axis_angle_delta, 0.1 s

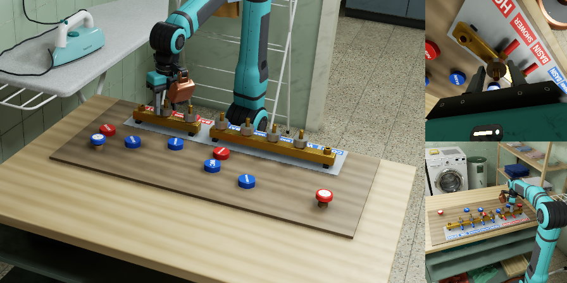R 600 -14 82, 0 0 -100, -92 40 0, 49. Base. Camera 2171 1005 1004, -77 -42 -48, -50 86 6

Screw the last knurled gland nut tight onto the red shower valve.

position: 0.0 0.0 0.0; rotation: 0.04 -0.06 1.00 4.2
base: 0.0 0.0 0.0
